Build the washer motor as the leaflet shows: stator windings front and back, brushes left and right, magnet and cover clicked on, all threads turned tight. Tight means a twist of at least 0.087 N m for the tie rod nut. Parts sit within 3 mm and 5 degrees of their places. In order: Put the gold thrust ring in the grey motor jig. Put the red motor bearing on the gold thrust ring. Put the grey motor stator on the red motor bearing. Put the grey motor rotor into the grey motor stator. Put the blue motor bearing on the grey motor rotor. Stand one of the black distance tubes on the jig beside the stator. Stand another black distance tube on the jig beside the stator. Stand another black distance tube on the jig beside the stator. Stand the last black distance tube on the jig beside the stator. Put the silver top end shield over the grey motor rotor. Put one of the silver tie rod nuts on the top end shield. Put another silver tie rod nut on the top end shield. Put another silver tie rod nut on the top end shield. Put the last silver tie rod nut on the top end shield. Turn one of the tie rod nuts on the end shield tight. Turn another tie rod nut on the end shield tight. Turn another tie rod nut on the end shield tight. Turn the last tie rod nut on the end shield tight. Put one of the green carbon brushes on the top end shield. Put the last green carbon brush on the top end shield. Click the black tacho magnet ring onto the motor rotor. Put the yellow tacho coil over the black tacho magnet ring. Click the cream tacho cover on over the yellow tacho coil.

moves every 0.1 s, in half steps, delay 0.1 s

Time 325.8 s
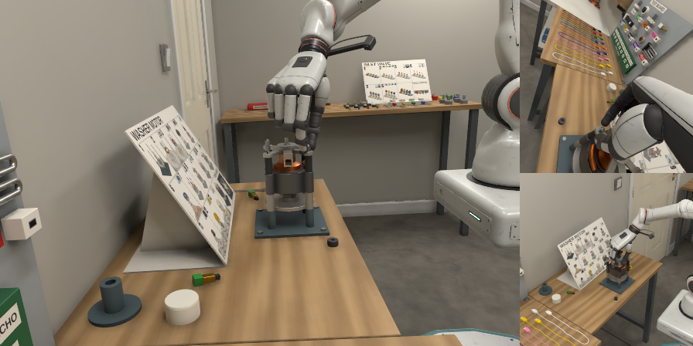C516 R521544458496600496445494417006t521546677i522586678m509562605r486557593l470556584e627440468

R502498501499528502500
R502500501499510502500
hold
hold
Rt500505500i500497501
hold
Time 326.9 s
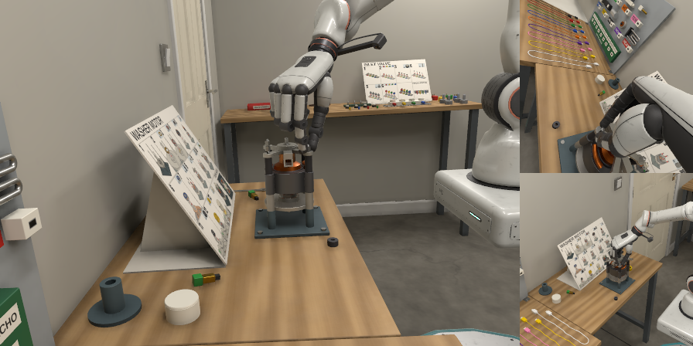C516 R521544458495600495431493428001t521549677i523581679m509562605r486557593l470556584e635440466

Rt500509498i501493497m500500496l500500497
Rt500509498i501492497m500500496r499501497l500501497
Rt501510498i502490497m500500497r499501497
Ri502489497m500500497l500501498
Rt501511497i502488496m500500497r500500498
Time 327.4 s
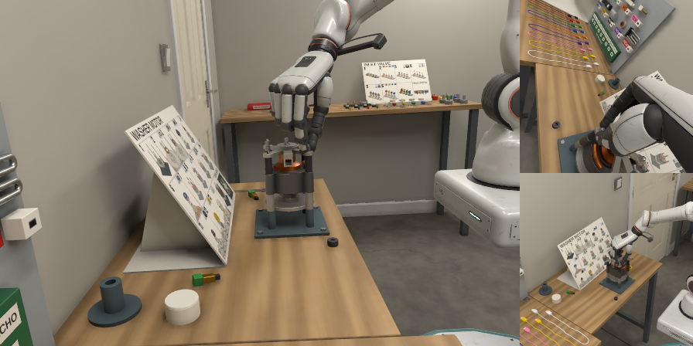C516 R521544458495600495431493428000t521552677i523580678m509562601r486558589l469557581e635440466

Rt501512496i502487496r500500498l501500498
R500500500500502500500t501513496i502486495m500500498
R500500500500520500500t501514496r500501498
R502500501498540499500t501515495i502485494m500500498r500501498l500500499
R502500501498550499500t502517495i503484495
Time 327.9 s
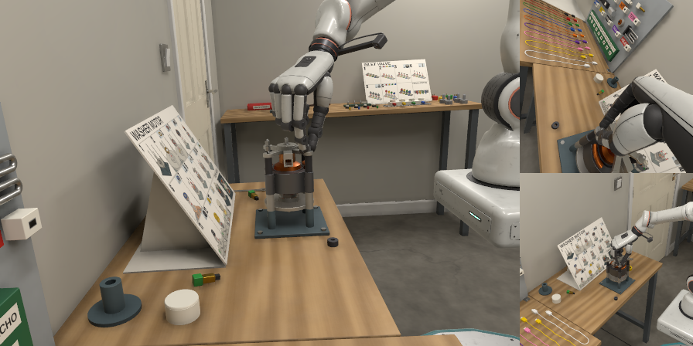C516 R521544458495600496427494432000t521553677i523579678m509562597r486558587l470557578e637440465

R502500501498554499500
R502500501498548499500t504518494i503483494m500500498r500501498l501501499
R502502501500544500500t505519494i502481493l501501498
R500502503500540500500t507520493i503480492
R500500503500534500500
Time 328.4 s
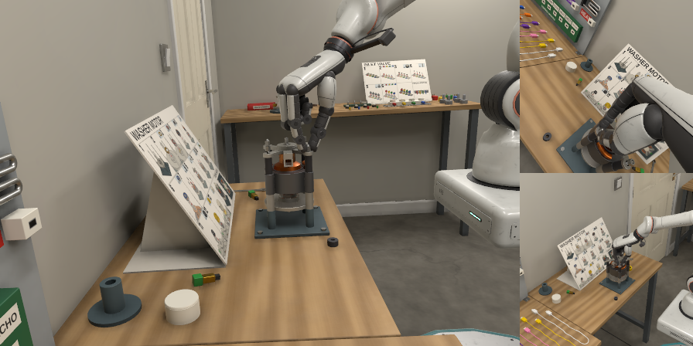C516 R521544458496600495404495472000t518554676i523578678m509562594r486559584l469558576e649441464

R500500503501530498500t508522492i504479491m500501498r500501499l500500499
R502500501501530498500
R502500501500520500500t509523492i503477491r499501498
Rt510524491i503476490m500500499l501501499
R500500503500502500500t511525491i503475490m500500498
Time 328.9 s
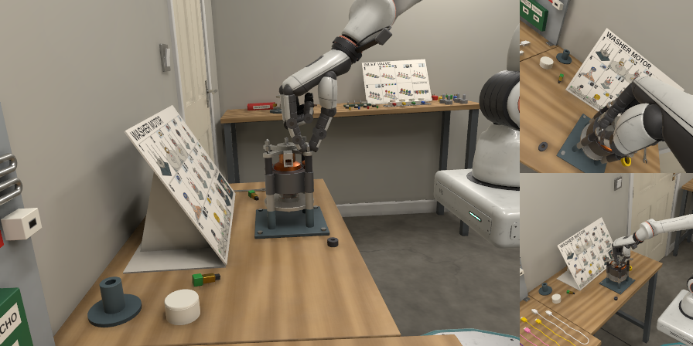C516 R521544458495600496400495498000t517554676i525578678m509563592r486560583l469558575e653442466

Rt511526490i502475489r500500498l500501499
Rt511527490i501474489l500500499
Rt512528489i502474488m500500499r500501498l500500499
Rt509519494i503482493r500500499
Rt503505499i501496499r500500501
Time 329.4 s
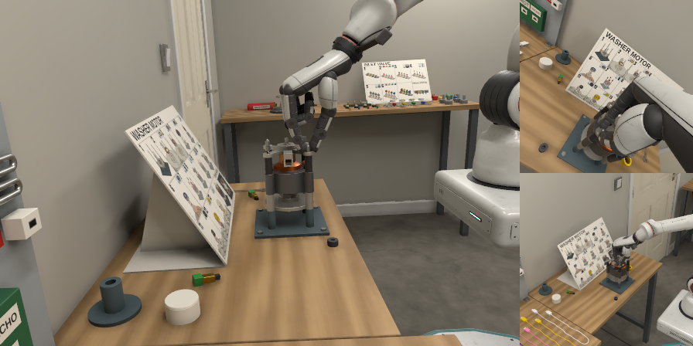C516 R521544458495600496400495499000t516554676i523578678m510563590r486561580l469559573e653442466

Rt501499500i501501500m500500501l500500501
Rt501499500i501502500
R500500503t500498500i500502500
Rt501498500i500502500
Rt502494500i499506500m500500503r500499502l501500502
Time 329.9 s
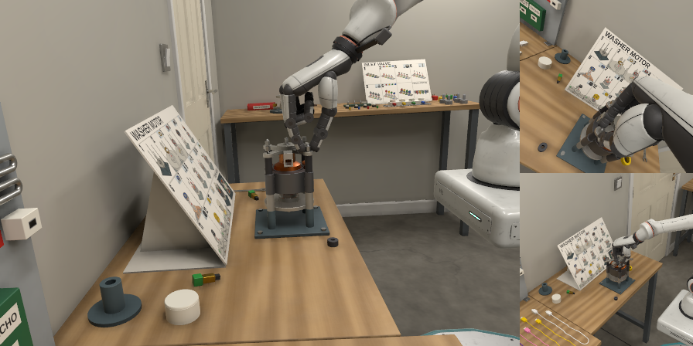C516 R521544458495600496400495499000t516551676i524581679m510564591r486560581l468559574e653442466

Rt503494500i498507499m500499507
Rt503497500m499501506r500496506l502497505
Ri499501500m499499508r500497506l501498504
Rt502500500m500498506r500497505l500499503
Rm500498506r500500503l500500502
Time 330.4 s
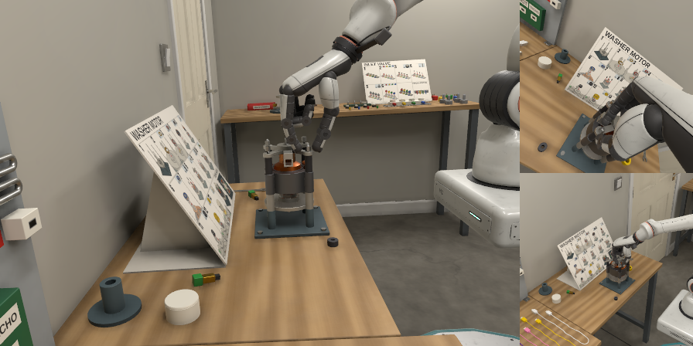C516 R521544458495600496400495499007t520546676i522588678m509563600r486557588l469557579e653442466

Rm500500503r500500503l500500502
Rm500501502r500500503l501500502
Rr500500503l501500502
R502500501500496500500r500501502l501500502
R502500501500484500500l500500502
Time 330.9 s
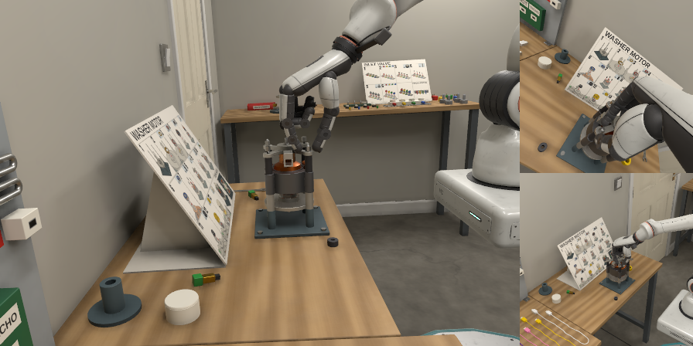C516 R521544458495600496400495499007t521546676i522587678m509562605r486556593l470556582e653442466

R500498500502474501500l500499502
R499498502502470501500
R500498500500468500500
R500500500500464500500
R500500500500460503500
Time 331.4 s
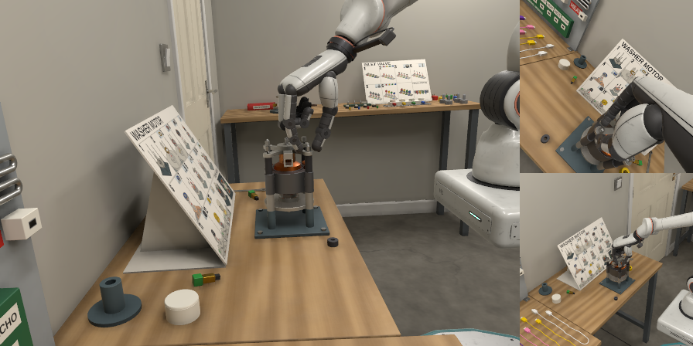C516 R521544458496600496404495473007t521546676i522587678m509562605r486557594l469556584e650441465

R500500500500456503500
R502500501502448501500
R500500503502460501500
hold
hold
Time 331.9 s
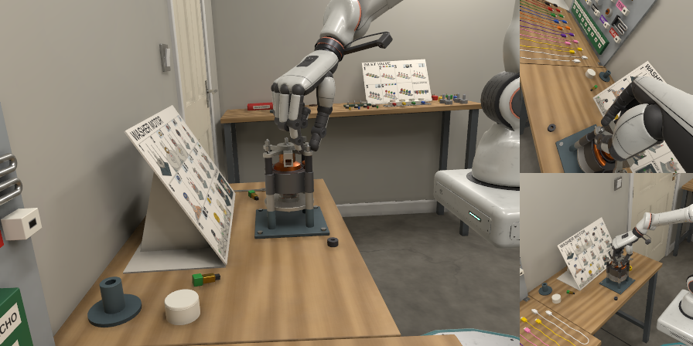C516 R521544458495600497421494439007t521546676i522587678m509562605r486557594l469556584e640440465

hold
Ri500499500
Rt500504500i500495500
hold
Ri500495500
Rt500503500i501495500
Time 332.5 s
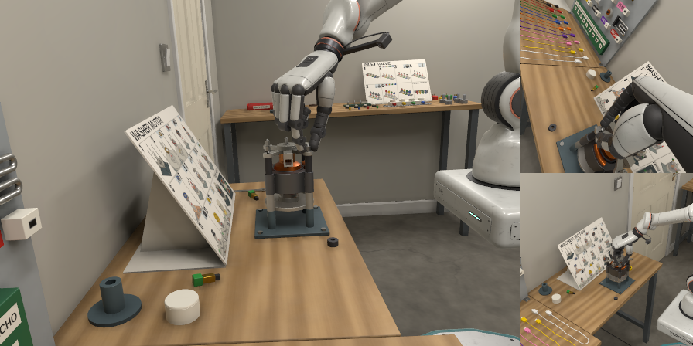C516 R521544458495600496420494440001t521549676i522582678m509562605r486557594l469556584e640440465

Rt500503500i501494500
Rt500499500i500497499
Rt501505498i501493497m500500498r500500499l501500499
Rt501506498i501493497m500500497r500501497l501500497
Rt501509498i502490497m500500496r500500496
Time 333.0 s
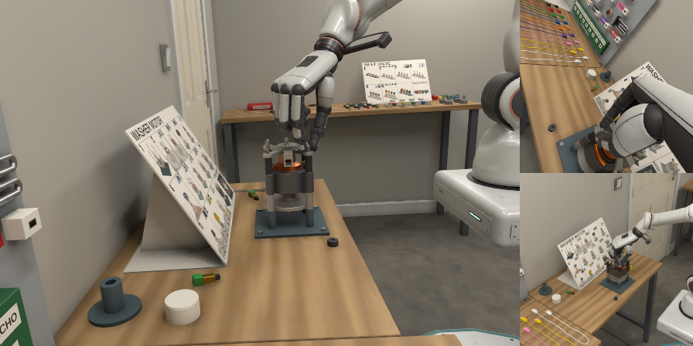C516 R521544458495600496420494440000t522551676i523579678m509562604r486557593l470556584e640440465

Rt501509498i502490497m500500496r500500496l500501497
Rt501510498i502489497m500500496r500501497l500501497
Rt501510497i502488496r500501497
Rt501511497i502487496m500500498l500500498
Rt501512496i502486495m500500498r500501498
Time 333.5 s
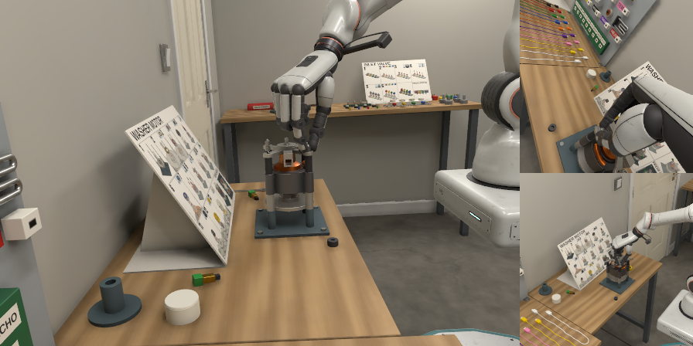C516 R521544458495600496420494440000t522552676i523579678m509562598r486558587l470557579e640440465

Rt501513496i502485495m500500498l500501499
R500500500500506500500t501514495i502484494m500500498r499501498l501501499
R502500501498526499500t501515495i503483494l501501499
R502500501497542498500
R502500501498546499500t502517494i503482493m500500498r500500498l500500499
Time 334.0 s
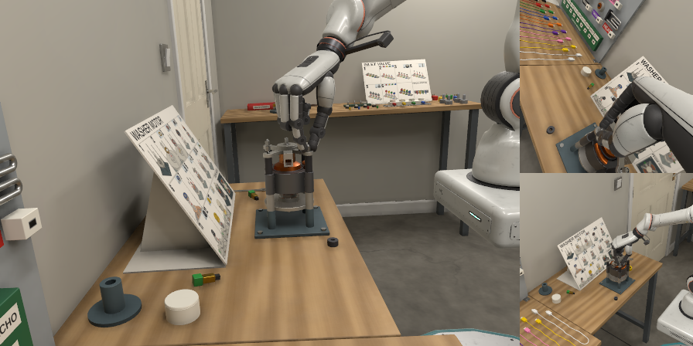C516 R521544458496600496413494451000t521553676i523578678m509563596r486559585l470558577e642440465

R502500501498546499500
R502500501500540500500t504519494i503480493m500500498r500501498l500500498
R503500502500534500500t506520494i504479492
R502500504500532500500
R502500504501532498500t508521493i504477491m500501498r500501499
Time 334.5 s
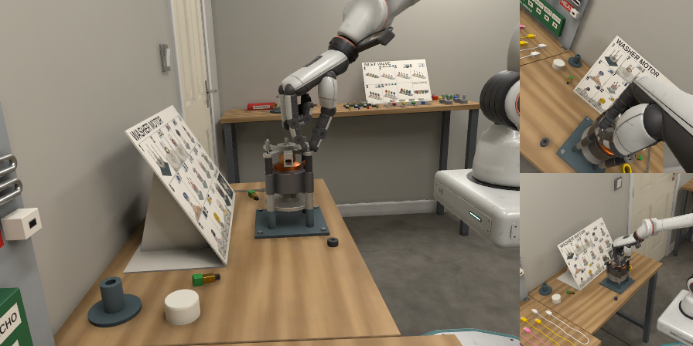C516 R521544458495600495401495487000t518553676i524578678m509563594r486560583l469558575e651441465

R502500501500530497500t508522492i503476490r500501498l501501499
R502500501498530499500
R500500503500528500500t509524491i503474489m500500499l501501499
R502500504500518500500t511525491m500500498r500500499l500500499
R502500507501508498500t514527490i505473488
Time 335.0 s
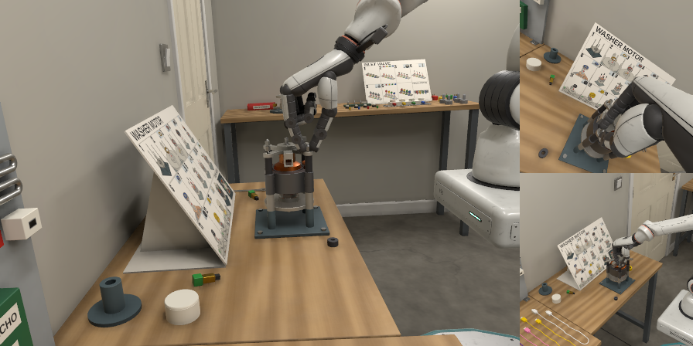C516 R521544457495600495401495513000t514553676i523578678m509564591r486561581l469559574e653442467

hold
Rt515527490m500500499r500501498l500501499
hold
hold
Rt515527489
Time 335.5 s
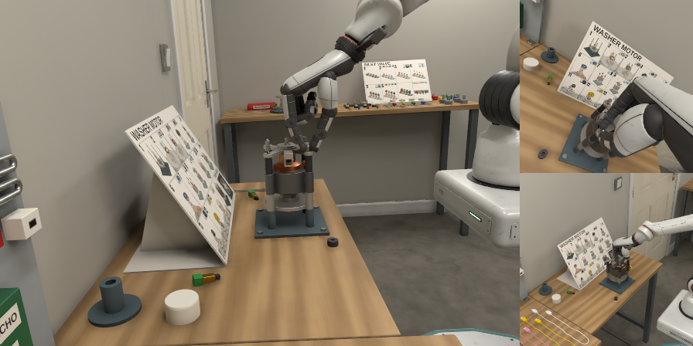C516 R521544457495600495401495514000t516553676i524577678m510564590r486561579l468560572e653442467

hold
hold
Rt510518494i502482493
Rt502504499i500496499
Rt500499500i500501500
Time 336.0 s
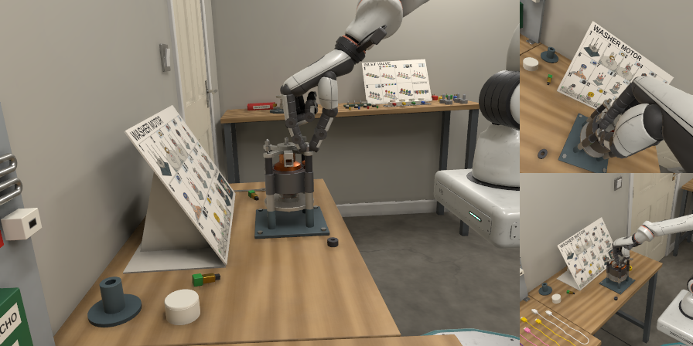C516 R521544457495600495401495514000t516553675i524577678m510564590r486561579l468560572e653442467

Rt500499500i500502500
Rt500498500i500502500
Rt500498500i500502500
Rt502494500i499507499m500500503r500499502l500499502
Rt503494501i498508499m500501506r500495505l501497507
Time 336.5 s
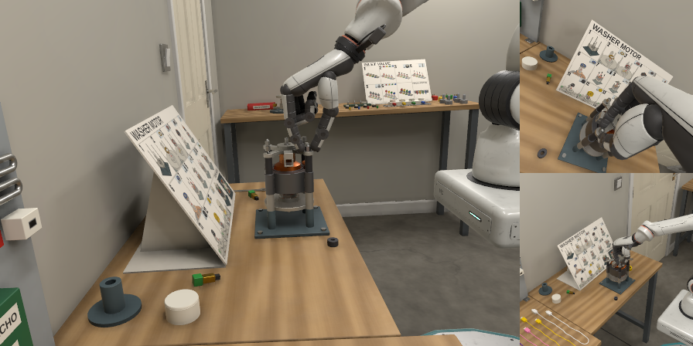C516 R521544458495600496401496515001t516550676i524581679m510564590r486561579l468560572e653442467

Rt504497501i498507499m500499506r500499507l501498505
Rt503500501i499502500m500496507r500499505l501498507
Ri499499500m499497507r500500503l501499506
Rt501501500i500498501m499500507r500500503l501498504
Rm499502505r500500503l501500502
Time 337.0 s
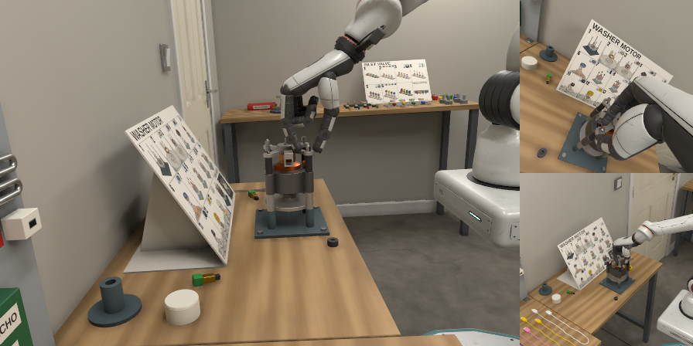C516 R521544458496600496401496515007t521546677i522588678m509560601r486558588l469556582e653442467

Ri500499500m500501503r500500503l501500502
Rm500500502r500500503
R502498501500496500500r499500503
R502498501500484500500
R500500500502474501500r500499502
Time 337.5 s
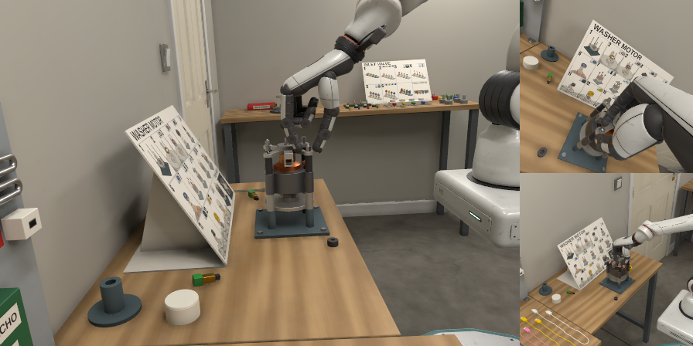C516 R521544458496600496401496512006t521546677i522586678m509562605r486558592l470556585e653442467

R499500502502470501500
R499498502502470501500
R500498500500470503500
R502498501499468502500
R502500501500466500500
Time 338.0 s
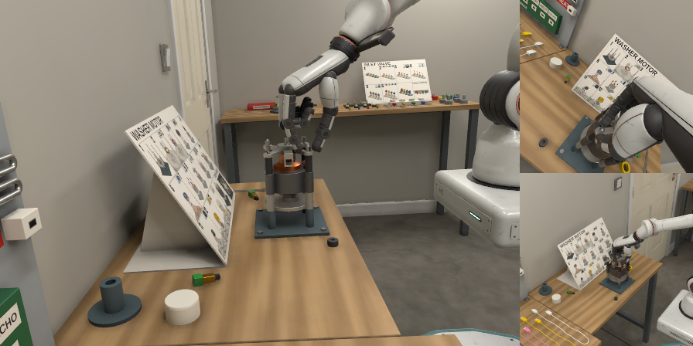C516 R521544458495600497402495483006t521546677i522586678m509562605r486557594l470556585e652441465

R500500500502464501500
R500500500502460501500
R500500500500454500500
R500500500500448503500
R502500501500440503500
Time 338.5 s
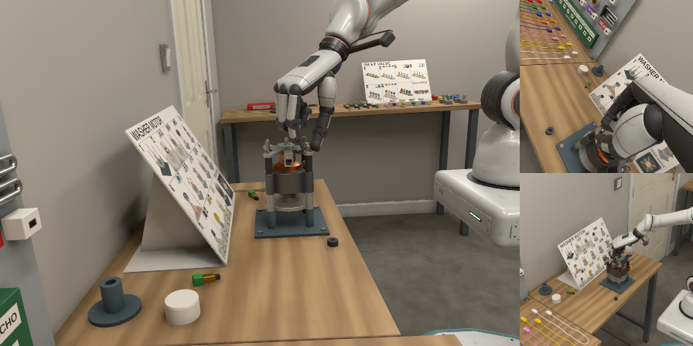C516 R521544458495600497415494447006t521546677i522586678m509562605r486557594l470556585e644440464

R502500501502432501500
R500500503503428500500
R502502501503428500500
R502502501503428500500
R502502501503430500500
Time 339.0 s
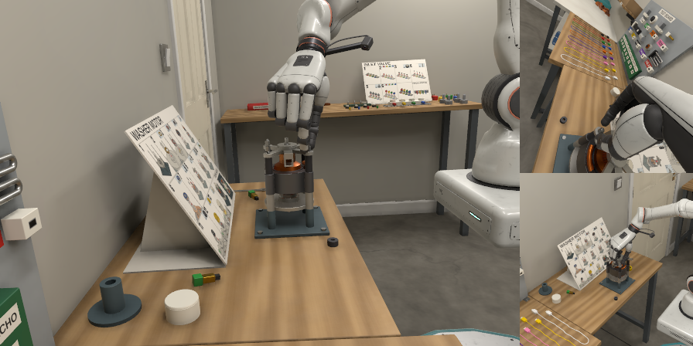C516 R521544458494600496465494407006t521546677i522586678m509562605r486557594l470556585e626440468

R502502501501452498500
hold
hold
hold
hold
R502500501500498500500
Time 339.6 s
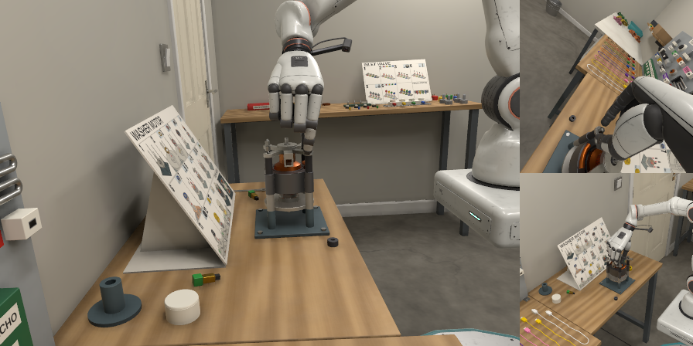C516 R521544458495600496492495400006t521547677i522586678m509562605r486557594l470556585e615442471

Rt501501500i500499500
R503500500500500500500t500505500i500495500
hold
Rt500505500i500495500
Rt500506500i500495500
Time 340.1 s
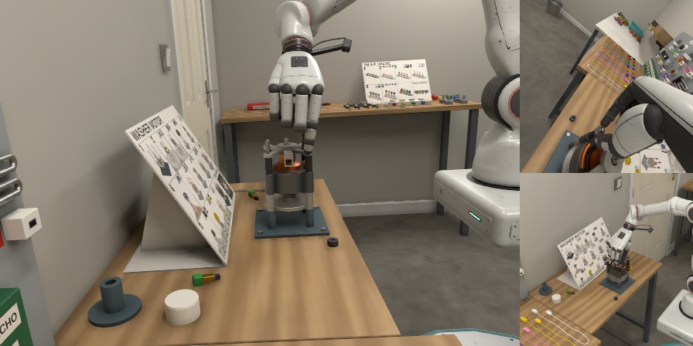C516 R521544458495600496492495400003t521548677i522583678m509562605r486557594l470556585e615442471

Rt500507499i500495500
Rt500508499i500500499
Rt500506498i501495498
Rt501516495i502485495m500500497r500500497l500500498
Rt502526490i504475491m500499495r500500496l501500496
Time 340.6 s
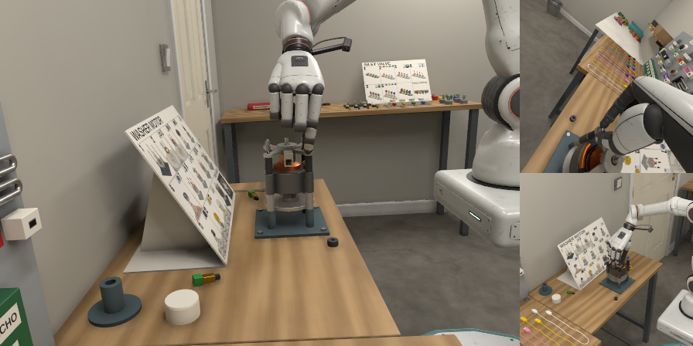C516 R521544458495600496492496400000t521551678i523581678m509562605r486557594l470556585e615442471

Rt503532488i506470488r500500496
Rt501531488m500500495r500500496l501501496
Rm500500495r500500496l501501496
Rt500530488r500501496
Rm500500496r500501496l500501497
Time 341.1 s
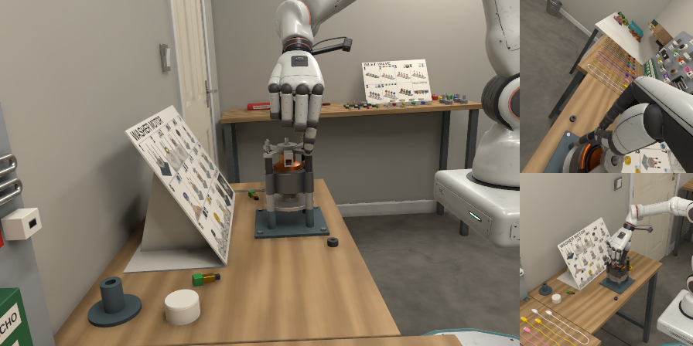C516 R521544458495600496492496400000t523552677i523578678m509562598r486557587l470557579e615442471

Rm500500496r499501496l500501497
hold
Rm500500496r499501497l500501497
R500502503500508500500
R500502503498528499500m500501497r500502498l500501498
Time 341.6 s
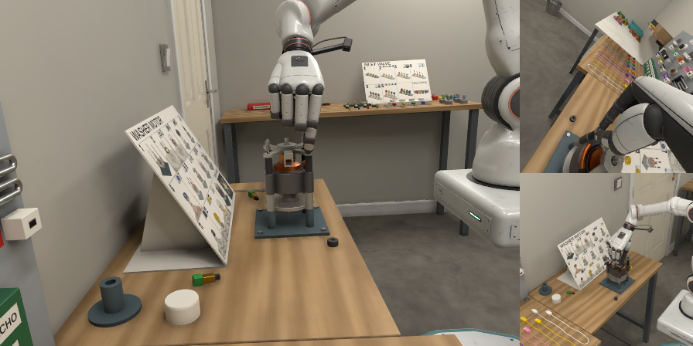C516 R521544458495600496492496400000t523552677i523578678m509562593r486558582l470558575e615442471

R500500503497544500500
R500500503497552500500m500502498r500502499
R500500503497554500500
R499500502497552500500
R498500503499552502500
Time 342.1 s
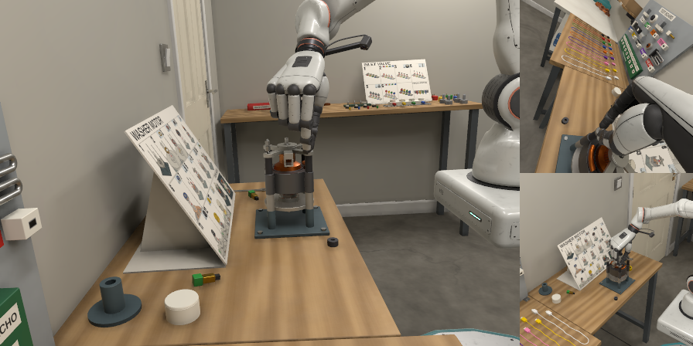C516 R521544458496600496453494412000t518553676i523578678m509564589r486560580l469559573e626440468

R498500503500554500500t507529489r499501499
R499500504500554500500
R498500506499552502500t511529490
R498500506500552500500
R497500508500548500500t513529489
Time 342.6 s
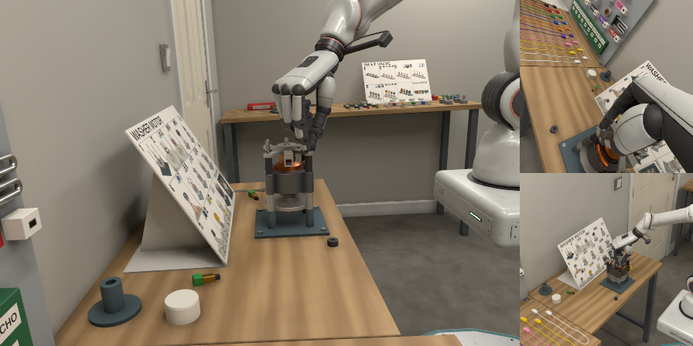C516 R521544457496600495417494445000t514553676i523577678m509564589r485561580l469559573e641440465

R500500507500544500500
R501500506502528501500
hold
hold
hold
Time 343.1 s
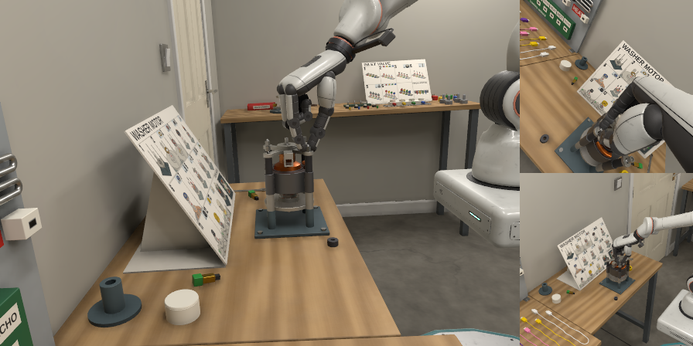C516 R521544459495600496404494474000t518554676i523577678m509564589r485561580l469559573e649441464

Rt511528489
Rt507519494i503482493
Rt502504499i501496499
Rt500499500i500501500
Rt500499500i500501500
Rt501499500i500501500
Rt501498500i500502500
Rt502494500i499507499m500500503r500499502l500499502
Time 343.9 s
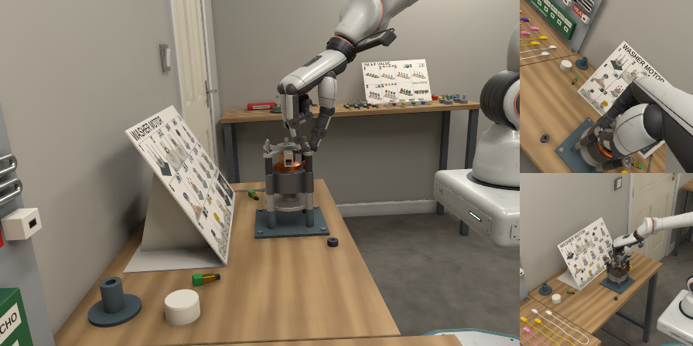C516 R521544458495600496404494474000t516552676i523580679m509564589r485561580l469559573e649441464

Rt504493500i499508499m500495506r501496505l500499504
Rt504495500i499506500m500499507r500497509l501498504
Rt502499500i499502500m500499511r500499506l501498508
Rt501501500i500499500r500500503l501498506
Rm499500507r500500503l500500504
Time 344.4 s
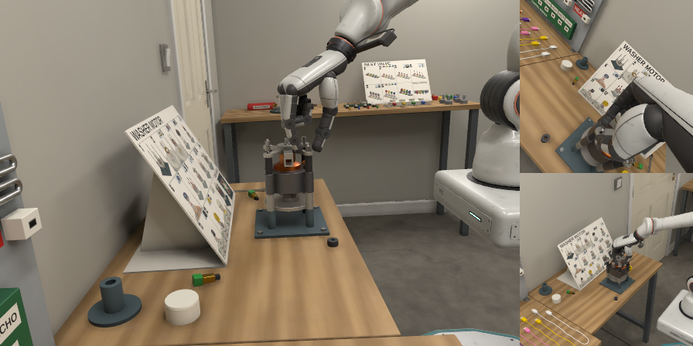C516 R521544458495600496404494473009t521545676i522588678m509562598r486557588l469557578e649441464

Rr500499504l501500503
Rt500501500m500500502r500500503
Rr500500503
R502494501m500500501
R502478501l500499501
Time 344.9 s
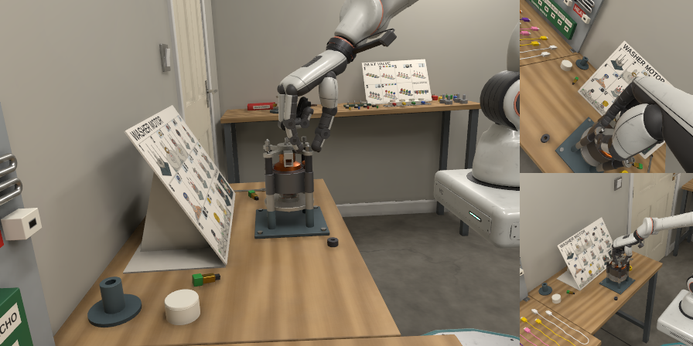C516 R521544458495600496404494473006t521546676i522587678m509562605r486557592l470556584e649441464

R499464502500498500500r500500501
R497468508500492500500
R493480512501486498500
R487486518501476498500
R485488521501468498500
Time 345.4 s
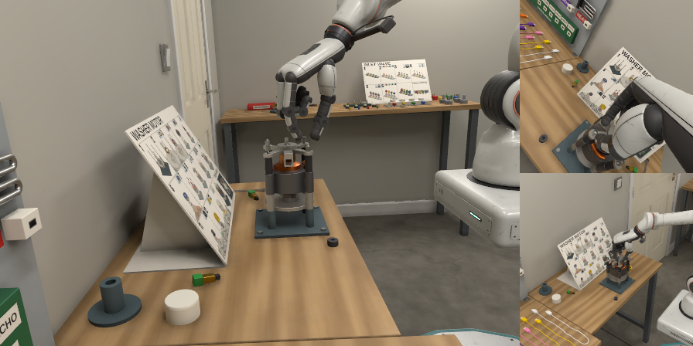C516 R520538459495600497405494468006t521547676i522586678m509562605r486557594l469555585e650441464

R481490523500466500500
R481492523502464501500
R481494523502464501500
R479494522500464500500
R479496522500466500500
